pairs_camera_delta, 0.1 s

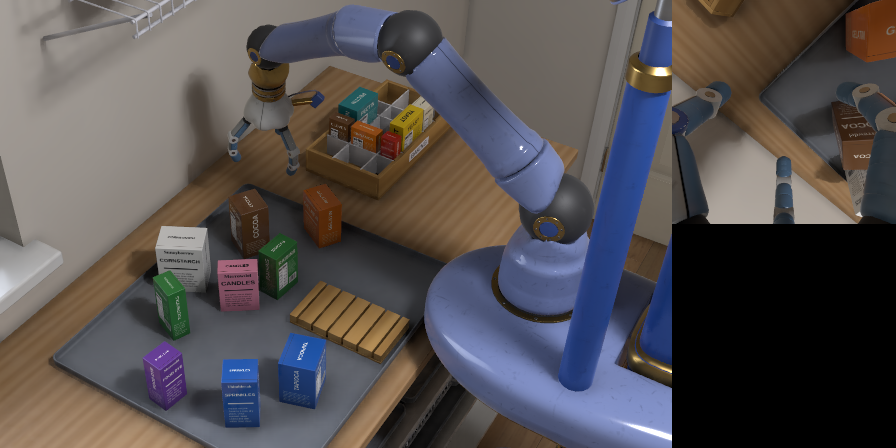R -126 -138 1900, -5 64 76, -29 72 -63, 106, tips 0 -62 147, 53 30 147, -53 30 147. Base. Camera 1273, 1 -76 -65

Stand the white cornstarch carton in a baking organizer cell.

position x=-33 y=+28 z=-33 rotation rx=+1.0 ry=-1.3 rz=-3.1 grip=+1 thumb thumb_x=+0 thumb_y=+0 thumb_z=+0 index index_x=+0 index_y=+0 index_z=+0 middle middle_x=+0 middle_y=+0 middle_z=+0 | base forward=+0 left=+0 turn_left=+0.0
